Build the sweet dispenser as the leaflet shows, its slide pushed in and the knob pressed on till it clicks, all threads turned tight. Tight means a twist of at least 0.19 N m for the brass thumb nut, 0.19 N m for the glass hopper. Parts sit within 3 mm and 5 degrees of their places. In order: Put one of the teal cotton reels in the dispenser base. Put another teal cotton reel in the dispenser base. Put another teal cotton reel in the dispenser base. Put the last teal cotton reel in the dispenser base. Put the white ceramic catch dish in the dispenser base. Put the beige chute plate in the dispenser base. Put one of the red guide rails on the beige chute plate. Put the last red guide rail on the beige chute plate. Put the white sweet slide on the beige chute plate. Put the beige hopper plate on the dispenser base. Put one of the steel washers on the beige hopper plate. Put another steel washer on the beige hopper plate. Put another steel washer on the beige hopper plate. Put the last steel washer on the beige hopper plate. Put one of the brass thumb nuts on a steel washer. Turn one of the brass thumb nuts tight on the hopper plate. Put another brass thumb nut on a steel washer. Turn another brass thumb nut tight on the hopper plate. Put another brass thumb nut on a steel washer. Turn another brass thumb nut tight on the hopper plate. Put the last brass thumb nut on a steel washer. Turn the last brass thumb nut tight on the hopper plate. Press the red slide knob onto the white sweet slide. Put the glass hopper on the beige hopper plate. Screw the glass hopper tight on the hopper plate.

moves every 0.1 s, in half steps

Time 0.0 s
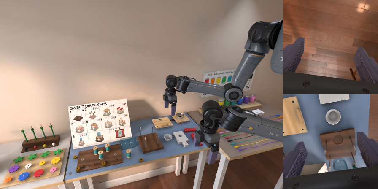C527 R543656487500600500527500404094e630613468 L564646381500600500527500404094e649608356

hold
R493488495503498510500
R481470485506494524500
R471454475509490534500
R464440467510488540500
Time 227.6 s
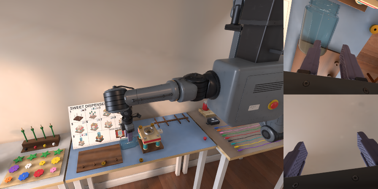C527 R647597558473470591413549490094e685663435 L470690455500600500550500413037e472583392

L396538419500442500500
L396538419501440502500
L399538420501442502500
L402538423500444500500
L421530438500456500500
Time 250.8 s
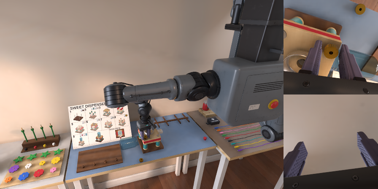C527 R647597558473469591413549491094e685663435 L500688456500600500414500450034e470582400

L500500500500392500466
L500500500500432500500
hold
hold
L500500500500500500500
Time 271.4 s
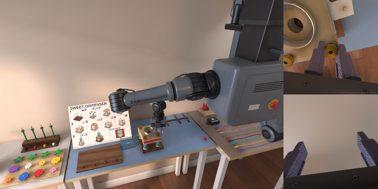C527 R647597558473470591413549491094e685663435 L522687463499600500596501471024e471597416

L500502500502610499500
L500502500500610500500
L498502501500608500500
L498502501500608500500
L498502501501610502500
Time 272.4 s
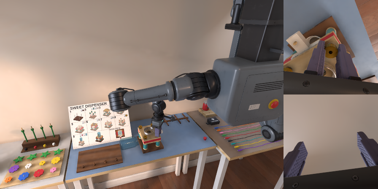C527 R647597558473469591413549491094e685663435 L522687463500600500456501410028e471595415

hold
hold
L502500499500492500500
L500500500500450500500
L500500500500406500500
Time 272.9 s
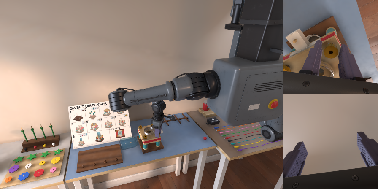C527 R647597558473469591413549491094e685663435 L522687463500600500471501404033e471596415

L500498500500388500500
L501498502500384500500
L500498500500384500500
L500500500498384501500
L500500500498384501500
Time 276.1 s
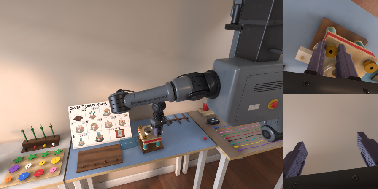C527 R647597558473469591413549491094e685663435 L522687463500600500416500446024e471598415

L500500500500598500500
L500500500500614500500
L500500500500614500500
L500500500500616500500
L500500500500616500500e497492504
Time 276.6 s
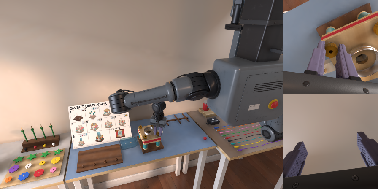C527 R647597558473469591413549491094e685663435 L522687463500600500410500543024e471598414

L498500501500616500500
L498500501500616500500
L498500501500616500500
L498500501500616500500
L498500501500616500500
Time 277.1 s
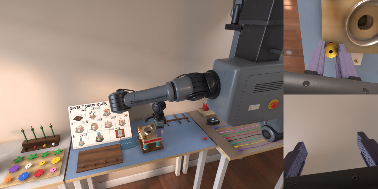C527 R647597558473470591413549491094e685663435 L522687463500600500498500600024e471597415

L498500501500616500500
L498500501500614500500
L499500503500614500500
L499500503500616500500
L499500503500616500500
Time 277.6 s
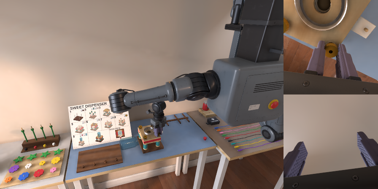C527 R647597558473470591413549491094e685663435 L522687462500600499588500548024e471597415

L499500503502616499500
L499500503502616499500e499490503
L499500503500616500500
L499500503500616500500
L499500503502616499500
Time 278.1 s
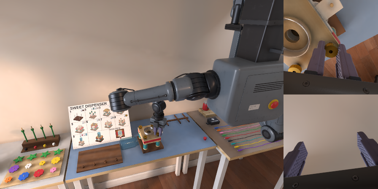C527 R647597558473469591413549491094e685663435 L522687462500600499582500443024e471596416

L499500503502614499500
L501500502500614500500
L501500502500616500500
L501500502500616500500
L501500502500608500510
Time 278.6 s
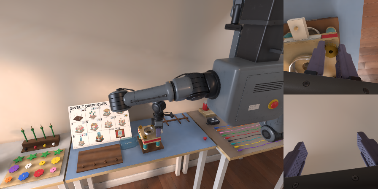C527 R647597558473470591413549491094e685663435 L522687463500600500487500401024e471596416

L501500502500568500509
hold
hold
L500500500500492500500
L500500500500452500500
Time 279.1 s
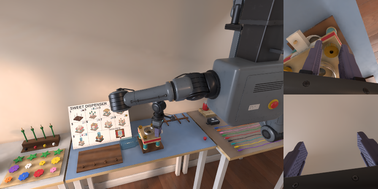C527 R647597558473469591413549491094e685663435 L522687463500600500460500408033e471596416

L500500500500408500500
L500500500500386500500
L500502500500384500500
L500502500500384500500
L500500500500384500500e497494499
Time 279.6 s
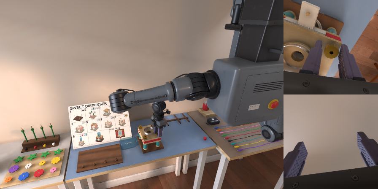C527 R647597558473469591413549491094e685663435 L522687463500600500556500417033e471597416

L500500500500384500500
L500500500500384500500
L502500499500384500500
L499500498500384500500
L500500500500384500500
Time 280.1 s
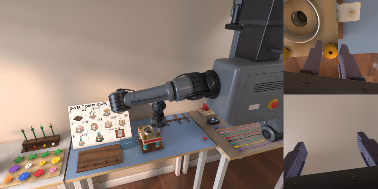C527 R647597558473469591413549491094e685663435 L522687463500600500599500512033e471597415

L500500500500384500500
L500500500500384500500
L500500500500384500500
L500500500500384500500
L500500500500384500500
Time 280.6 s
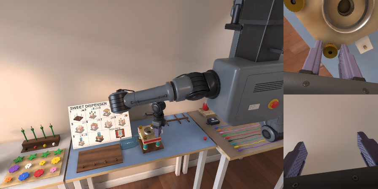C527 R647597558473469591413549491094e685663435 L522687463501600500533500594033e471597414

L500500500498384501500e498498505
L500500500498384501500
L500498500500384500500
L500500500500384500500
L500500500500384500500
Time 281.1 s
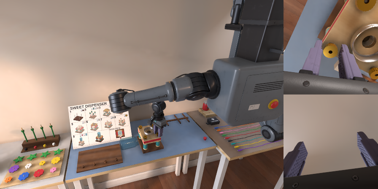C527 R647597558473470591413549491094e685663435 L522687463500600500431500572033e471597415

L500500500500384500500
L500500500500384500500
L500500500500384500500
L500500500500384500500
L500500500500392500467
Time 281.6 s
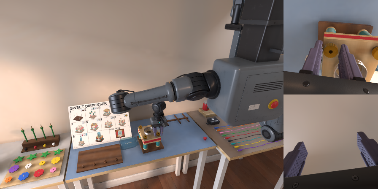C527 R647597558473469591413549491094e685663435 L522687463500600500404500471033e471598414

L500500500500432500500
L500500500500476500500
hold
hold
hold
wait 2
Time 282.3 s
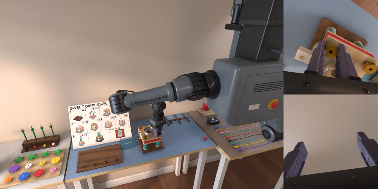C527 R647597558473469591413549491094e685663435 L522687463500600500418500443024e472598414

L500500500500550500500
L500500500500598500500e497490504
L500500500500614500500
L500500500500616500500
L500500500500616500500
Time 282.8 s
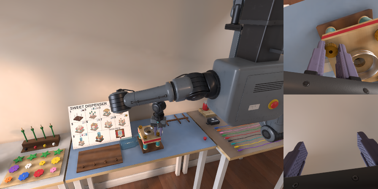C527 R647597558473469591413549491094e685663435 L522687463500600500405500531024e471597415

L500500500500616500500
L498500501500616500500
L498500501500616500500
L498500501500616500500
L498500501500616500500
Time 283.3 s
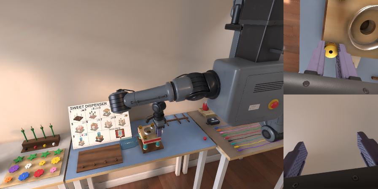C527 R647597558473469591413549491094e685663435 L522687463500600500485500599024e471597415

L498500501500616500500
L498500501500616500500
L498500501500616500500
L498500501500616500500
L499500503500616500500
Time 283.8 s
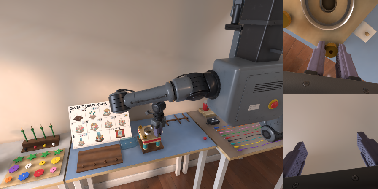C527 R647597558473470591413549491094e685663435 L522687462500600500581500558024e471597415

L499500503500616500500e498494505
L499500503500616500500
L499500503500616500500
L499500503500616500500
L499500503500616500500
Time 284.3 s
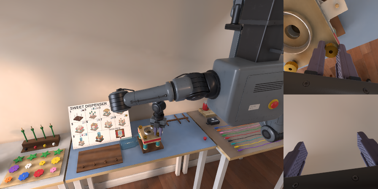C527 R647597558473470591413549491094e685663435 L522687462500600499588500453024e471596416

L499500503502616499500
L499500503502616499500
L501500502500616500500
L501500502500616500500
L501500502500618500500
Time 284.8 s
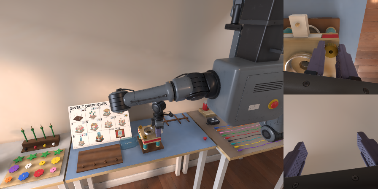C527 R647597558473470591413549491094e685663435 L522687463500600500498500400024e471597415

L501500502500610500510
L501500502500566500500
L501500502500524500500
L500500500500504500500
L500502500500492500500
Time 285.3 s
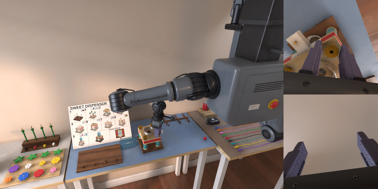C527 R647597558473469591413549491094e685663435 L522687463500600500458500409034e471597415

L499502498500450500500
L500500500500406500500e500496504
L500498500500388500500
L500498500500384500500
L501500497500384500500
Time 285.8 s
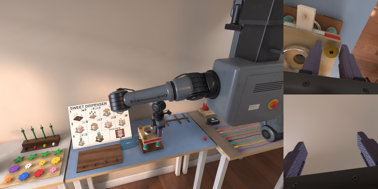C527 R647597558473469591413549491094e685663435 L522687463500600500546500411034e471596416

L500502500500384500500
L501500502500384500500
L500500500500384500500
L500500500500384500500
L500500500500384500500
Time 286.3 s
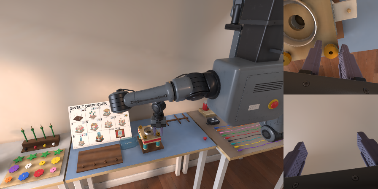C527 R647597558473469591413549491094e685663435 L522688463500600500600500501034e471597415

L500500500500384500500
L500500500500384500500
L500500500500384500500e501498502
L500500500500384500500
L500500500500384500500
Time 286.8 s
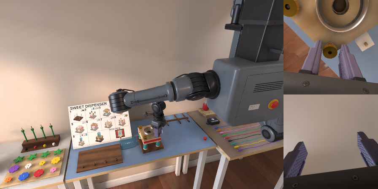C527 R647597558473469591413549491094e685663435 L522688463501600500544500590034e471597415

L499500498500384500500
L500500500500384500500
L500500500500384500500
L500500500498384501500
L500500500500384500500e500498504
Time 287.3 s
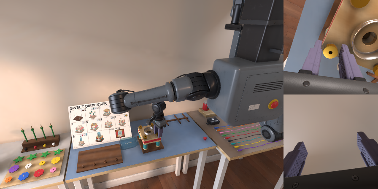C527 R647597558473470591413549491094e685663435 L522688463500600500439500579034e471598415

L501500502500384500500
L500500500500384500500
L500500500500384500500
L500500500500384500500
L500500500500384500500
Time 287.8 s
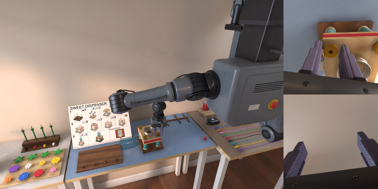C527 R647597558473469591413549491094e685663435 L522688463500600500402500482034e471598415

L500500500500392500466
L500500500500432500500
hold
hold
L500500500500500500500
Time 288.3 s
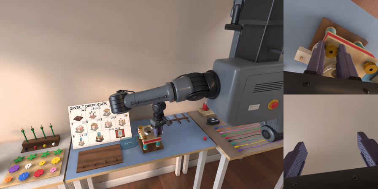C527 R647597558473469591413549491094e685663435 L522688463500600500417500444024e472598415

hold
hold
hold
L500500500500550500500
L500500500500598500500
L500500500500614500500
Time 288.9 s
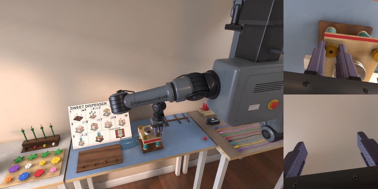C527 R647597558473469591413549491094e685663435 L522688463500600500401500487024e472598415

L500500500500616500500e498492501
L500500500500616500500
L500500500500616500500
L500500500500616500500
L498500501500616500500
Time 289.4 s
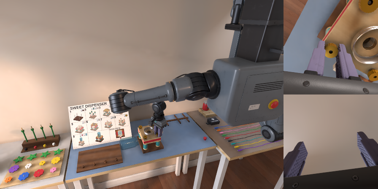C527 R647597558473469591413549491094e685663435 L522688463500600500444500583024e471597415

L498500501500616500500
L498500501500616500500
L498500501500616500500
L498500501500616500500
L498500501500616500500
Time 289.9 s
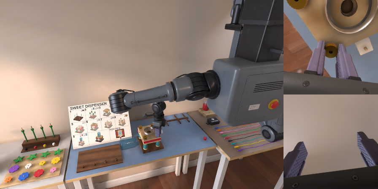C527 R647597558473470591413549491094e685663435 L522688463501600500549500587024e471597415

L498500501500616500500
L499500503500616500500e499496507
L499500503501616502500
L499500503501616502500
L499500503500616500500
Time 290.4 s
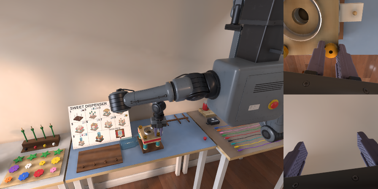C527 R647597558473470591413549491094e685663435 L522688462500600500600500496024e471597415

L499500503500618500500
L499500503500616500500
L499500503500616500500
L499500503500616500500
L501500502500616500500
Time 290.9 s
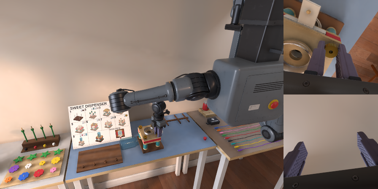C527 R647597558473470591413549491094e685663435 L522688463500600500541500409024e471597415

L501500502500616500500
L501500502500616500500e499496503
L501500502500610500510
L501500502500568500500
hold
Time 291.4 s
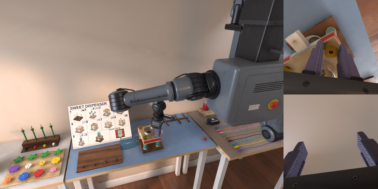C527 R647597558473469591413549491094e685663435 L522688463500600500458500409033e471596416

L500500500500504500500
L500500500500492500500
L499500498500450500500
L500500500500406500500
L500500500500388500500
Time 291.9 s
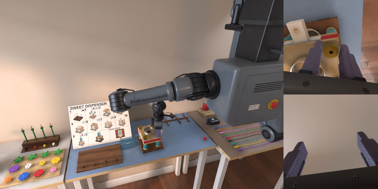C527 R647597558473469591413549491094e685663435 L522688463500600500504500400034e471597416

L500500500500386500500
L500500500500384500500
L500500500500384500500
L500500500500384500500e498494501
L500500500500384500500
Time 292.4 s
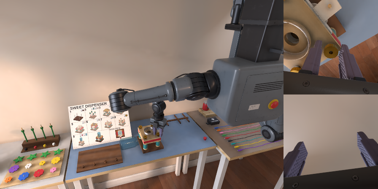C527 R647597558473469591413549491094e685663435 L522688463500600500591500458034e471597416

L500500500500384500500
L502500499500384500500
L500500500500384500500
L500500500500384500500
L500500500500384500500
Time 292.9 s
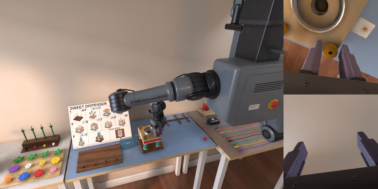C527 R647597558473469591413549491094e685663435 L522688463500600500578500563034e471597415

L500500500500384500500
L500500500500384500500
L500500500500384500500
L500500500500384500500
L500500500500384500500
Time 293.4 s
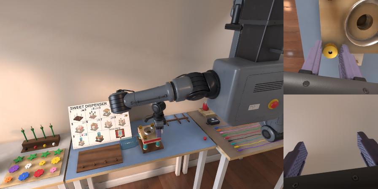C527 R647597558473469591413549491094e685663435 L522688463500600500479500598034e471597414

L500500500500384500500e500496504
L500500500500384500500
L500498500500384500500
L500500500499384498500
L500500500499384498500
